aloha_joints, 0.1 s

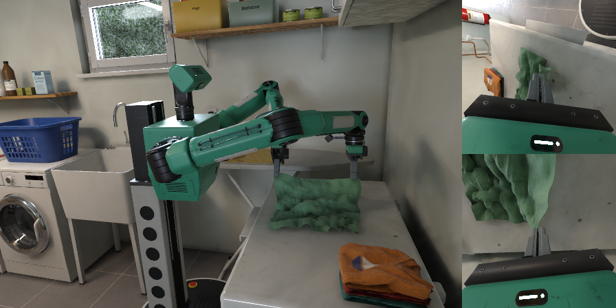R joints 107 0 -110 58 -69 88 -126, 694 34 131, 0 -11 -99, 1 99 -11, 2. L joints 124 45 -125 134 119 -25 66, 404 43 128, -1 -69 -72, 1 72 -69, 2. Torso joints 556. Base. Camera 536 -1165 551, -24 93 -26, 97 24 -6
[2.157, 0.779, -2.178, 2.340, 2.069, -0.439, 1.155, 0.02, 1.866, -0.004, -1.913, 1.006, -1.205, 1.536, -2.195, 0.01, 0.556, 0.000, 0.000, 0.000]

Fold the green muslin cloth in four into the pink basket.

[2.112, 0.863, -2.230, 2.361, 2.009, -0.434, 1.099, 0.00, 1.822, -0.064, -1.918, 0.952, -1.221, 1.510, -2.185, 0.00, 0.556, 0.000, 0.000, 0.000]
